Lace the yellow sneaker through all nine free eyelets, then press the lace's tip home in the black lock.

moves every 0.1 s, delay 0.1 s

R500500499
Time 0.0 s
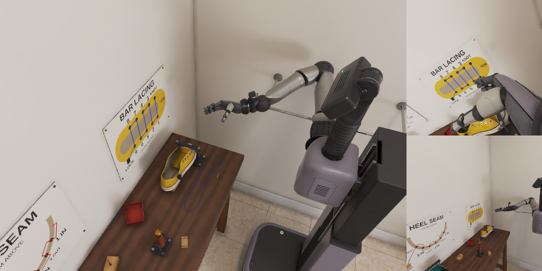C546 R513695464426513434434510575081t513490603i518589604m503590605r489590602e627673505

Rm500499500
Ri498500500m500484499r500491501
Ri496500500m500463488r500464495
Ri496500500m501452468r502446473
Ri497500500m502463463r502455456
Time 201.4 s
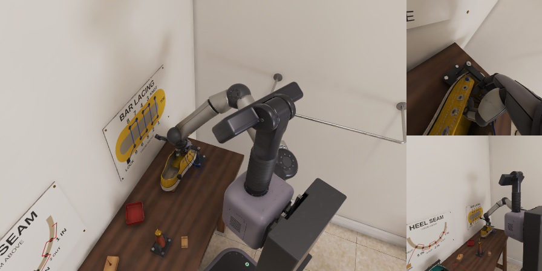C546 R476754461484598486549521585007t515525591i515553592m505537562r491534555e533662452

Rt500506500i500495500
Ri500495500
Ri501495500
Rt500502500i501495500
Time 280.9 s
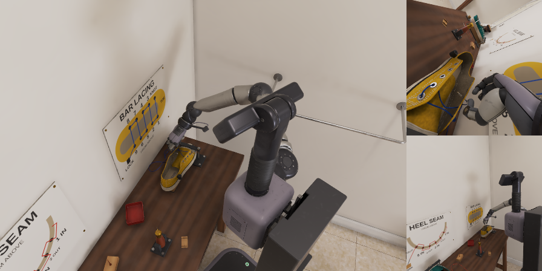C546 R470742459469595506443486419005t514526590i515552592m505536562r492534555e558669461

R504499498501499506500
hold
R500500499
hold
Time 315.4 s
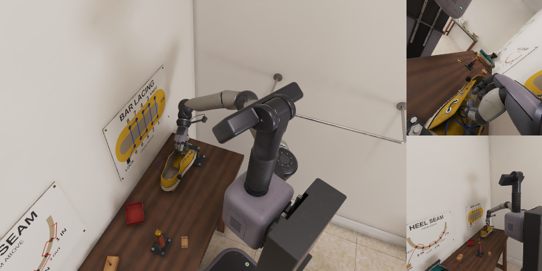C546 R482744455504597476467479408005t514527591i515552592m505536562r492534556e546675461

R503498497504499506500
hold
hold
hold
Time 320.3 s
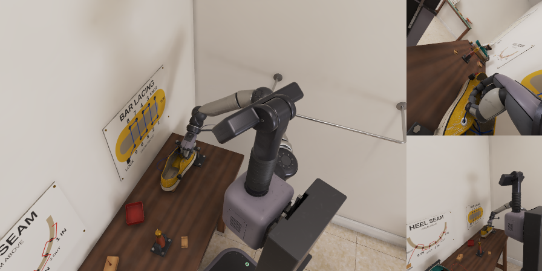C546 R486748451494597479454478414000t514533591i516543592m505538555r492536549e557674463

R506497498497497492500t503518487i504482485
R506496498497496492500
R506496497497496492500t504519486i505481484
R506496498497496491500
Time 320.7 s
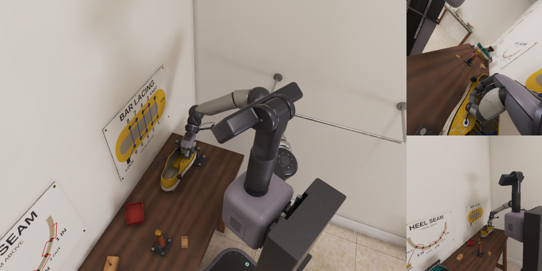C546 R487748451504597475455479413000t514533591i516543592m505538554r492536548e553674462

R505496497496498490500t504520485i505481483
R505495498495500487500
R505492497492503481500t504521484i505480481
R505487496489505474500t504520485i505480482r500500499
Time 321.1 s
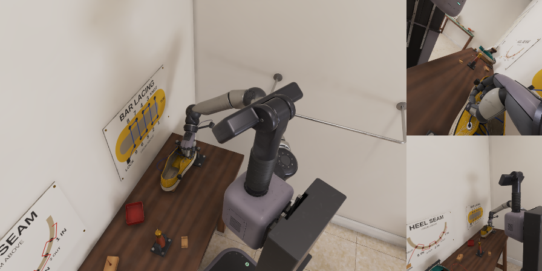C546 R490747450517594470454481413000t514534591i516543593m505537554r492536548e549674461

R509474491489506469500t503517488i504483486m500500498r500501499
R513459485491506468500t502513491i503486489r500501498
R518447481494504469500t502511493i503488491
R520441478497502471500t502514491i503486489e506468491
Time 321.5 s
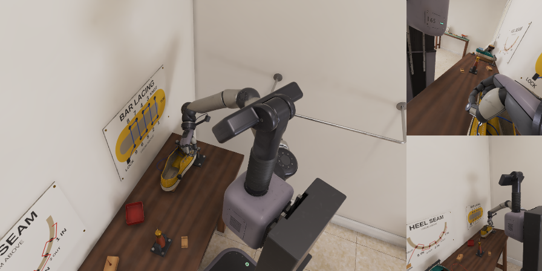C546 R494736447546578457443489419000t514533591i516543592m505538552r492537547e544669459

R521439477498499474500t503516489i504484487
R521439477499496479500t504518487i505482485r500500501
R520443479499494485500t504520484i505480482
R517450482499493490500t505522482i506479480
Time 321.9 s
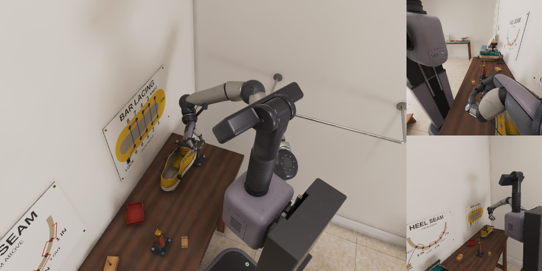C546 R502715439567560456443504418000t514533591i516543592m505537552r492537547e548658455

R513463486498494494500t505523482i506478479
R508475490498495496500
R504487494t505523481
R501494497t504520485i505481483r500500499
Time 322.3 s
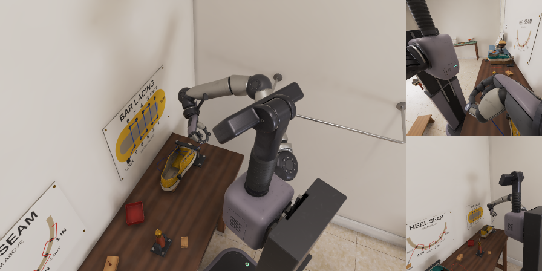C546 R507702435574554460449507414000t514533591i516543593m505537552r492537547e550653453

Rt503516489i504484487m500501499
Rt502512493i503488491
Rm500501500
R500501499501500500500m500500501
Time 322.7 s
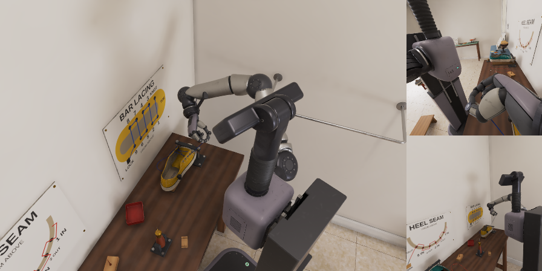C546 R507702435575554461450507414000t514533591i516543593m505538551r492537546e550653453

R500506498504499503500
R500514498508499507500
R500528497515497514500
R501541497520495520500
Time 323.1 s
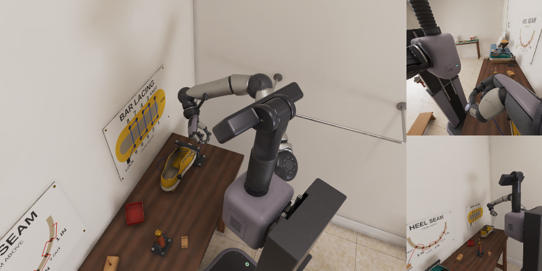C546 R507705435572559465450509414000t514533591i516543593m505538552r492537546e552652452

R502552497522494526500t502513492i503487490
R502559497522495529500t503515490i504485488r500500501
R502563498519497530500t503517488i504483486
R502565498516500530500t504519485i505481483
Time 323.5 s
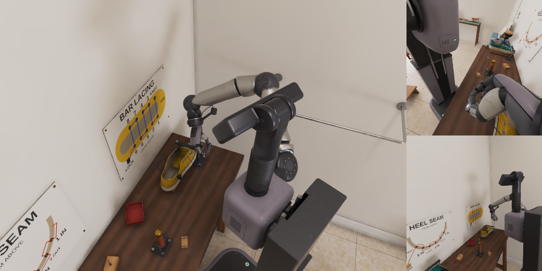C546 R507725435552585487451517414000t514533591i516543593m505538552r492537547e560652453

R502566499512505530500t504521483i505480481
R502566499509509530500t505523481i506478478
R502561499507512528500
R503556498505513523500
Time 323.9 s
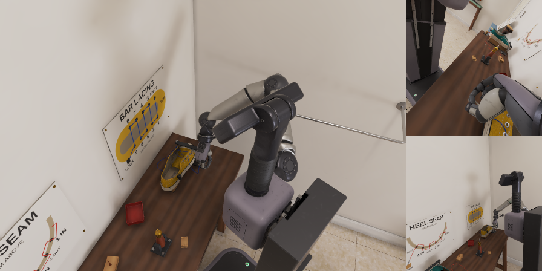C546 R507751435514599499439508421000t514533591i516543592m505538552r492537547e570661458

R504549496503510516500
R505543495501506508500
R505537495
R505531496t504520485i505481483r500500499
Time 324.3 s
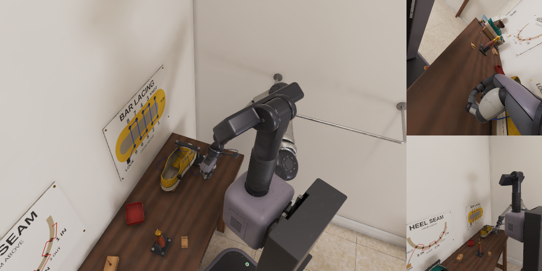C546 R508766434501600500432501427000t514533591i516543593m505538552r492537547e573671462

R503524497t503516489i504484487m500500499
R502517498t502511493i503488491
hold
R500503499
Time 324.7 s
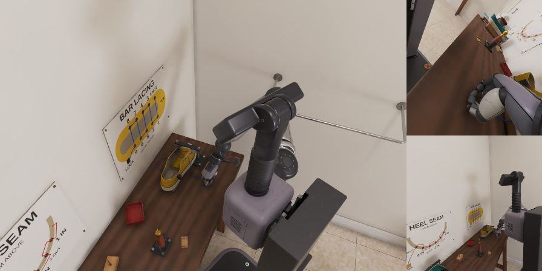C546 R509774433501600500432501427000t514533591i516543593m505538552r492537546e571675463

hold
Rm500500501
hold
Rt502509495i502491494
Rt501503498i501497498
Rt500499500i500501500m500500499
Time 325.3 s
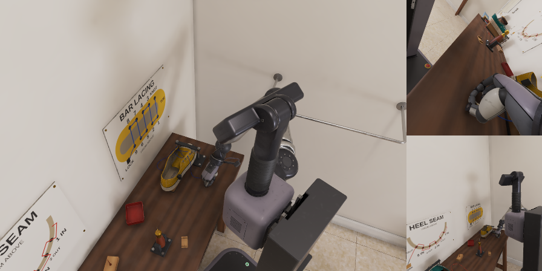C546 R509774433501600500432501427000t514533591i516543592m505538552r492537546e571675463

Rt500498500i500502500
Rt500496500i499504501
Rt500495500i499505501
Rt500489501i498515500m500499504r500499504
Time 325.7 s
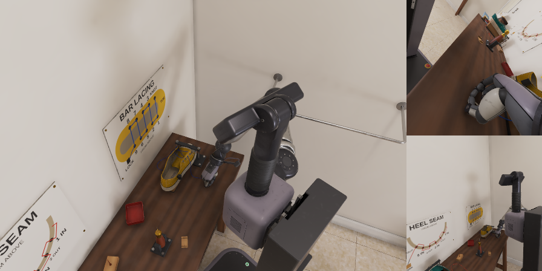C546 R509774433501600500432501427000t514530591i516545592m505538551r492537546e571675463

Rt500491500i498517499m500498506
Ri498516498m500499505r500497506
Rt500498499i499510498m500500505r500498506
Ri500501500m500500505r500499504
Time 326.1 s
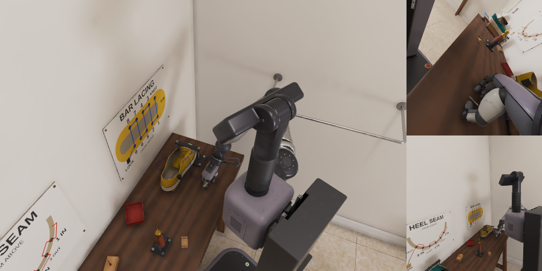C546 R509775433501600500432501427016t514521591i514563591m505537557r492534552e571675463

Ri501496501m500500505r500500503
Ri501494501
hold
Ri500498500
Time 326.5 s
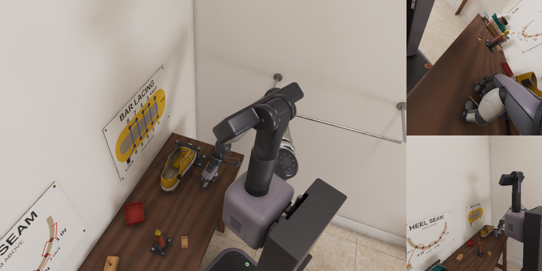C546 R509775433501600500432501427014t514521590i515558591m505537562r492534555e571675463

hold
R499500500
R498499500
R496497502
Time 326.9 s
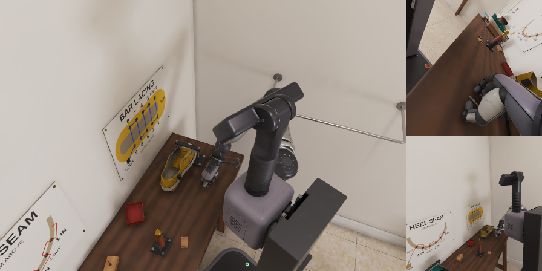C546 R509775433501600500432501427013t514521590i514558591m505537562r492534555e571675463

R493497504
R489498507
R489499507
R491499506
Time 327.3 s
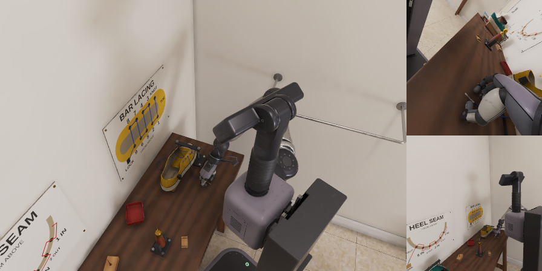C546 R506774436501600500432501427013t514521590i514558591m505537562r492534555e569676463

R495499503
hold
hold
hold
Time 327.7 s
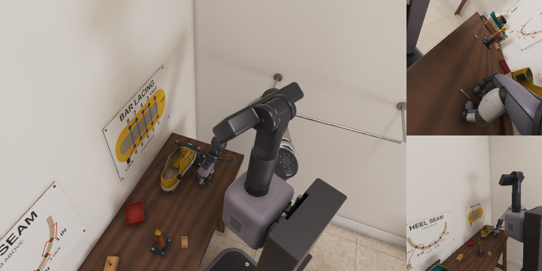C546 R505774437501600500432501427013t514521590i514558591m505537562r492534555e569676463

hold
hold
hold
hold
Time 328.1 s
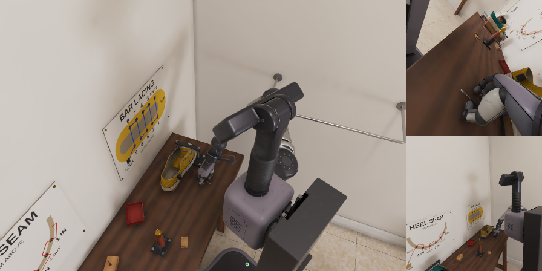C546 R505774437501600500432501427013t514521590i514558591m505537562r492534555e569676463

hold
hold
hold
hold
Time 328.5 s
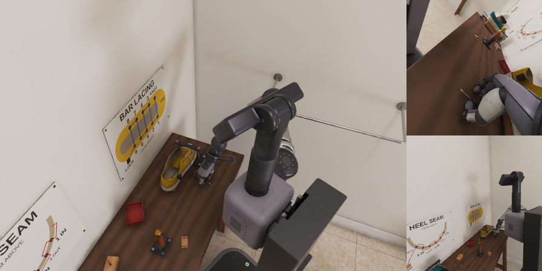C546 R505774437501600500432501427013t514521590i514558591m505537562r492534555e569676463

hold
hold
hold
hold
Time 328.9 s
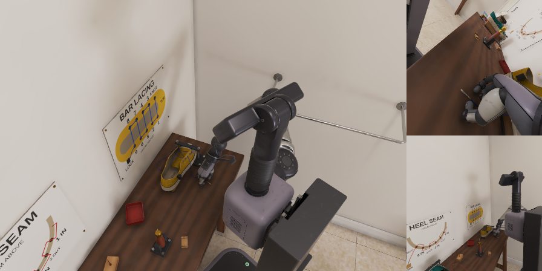C546 R505774437501600500432501427013t514521590i514558591m505537562r492534555e569676463

hold
hold
hold
R500500499500503501500t500502500
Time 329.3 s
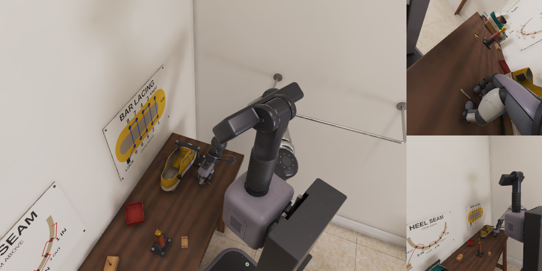C546 R505774437501600500432501427013t514521590i514558591m505537562r492534555e569676463

R501501499500506501500t500503499i500496499
R502502499500507501500t500502500i500497500
R502502499500507500500t500502499i500497499
R501502499t500508497i501493497m500500498r500500498
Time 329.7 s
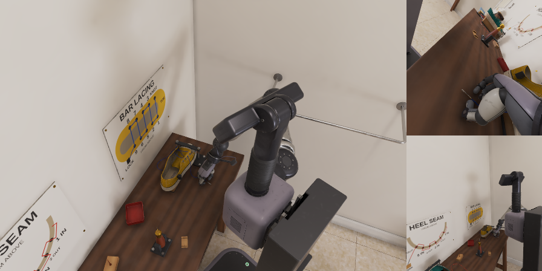C546 R506774437500600500427500432010t514524590i515555591m505537562r492534555e570676463

Rt500499500i500499500m500500501r500500501
Rt501504499i501495499m500500499r500500499
Rt500499502i500500502m500500501r500500501
Rt500502501i500497501m500500501
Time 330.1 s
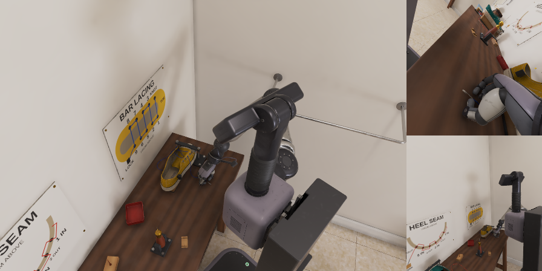C546 R506775437500600500426500433004t515527589i515551590m505537561r492534555e570676463

Rt500502501i500497501
Rt500503501i500496501
Rt500504501i500496501
Rt500504500i501496501
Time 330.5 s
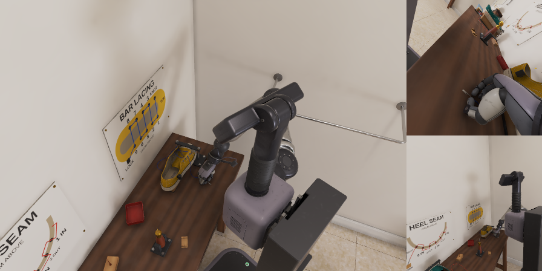C546 R506775437500600500426500433000t515530591i515547591m505536562r492534555e570676463

Rt500504500i501495500
Rt500504500
Rt500504500
Rt500502498i500498498
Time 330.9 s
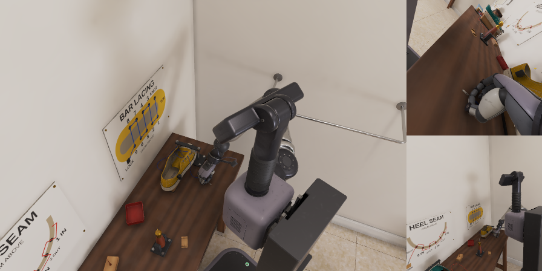C546 R506775437500600500426500433000t515533591i516544592m505536563r492534555e570676463

Rt501507495i501492495m500500498r500500498
Rt502512491i503488491m500500497
Rt502513492i502487491r500500497
Rm500500497
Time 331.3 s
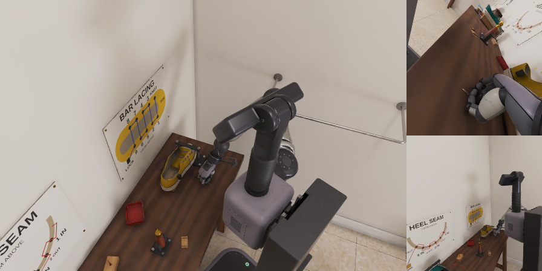C546 R506775437500600500426500433000t515533590i516544591m505536560r492534553e570676463

Rm500500497r500500498
Rr500500498
Rm500500497r500500498
hold
Rm500500497r500500498
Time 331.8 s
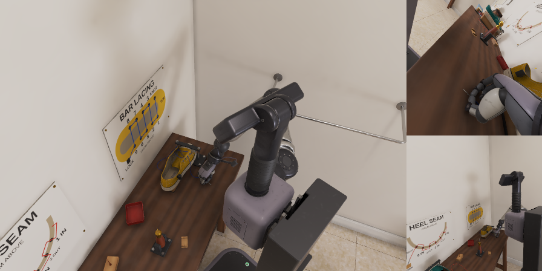C546 R506775437500600500426500433000t515533590i516544591m505537556r492534550e570676463

hold
hold
Rm500501498r500501498
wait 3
Rr500501499
hold
hold
R499492499
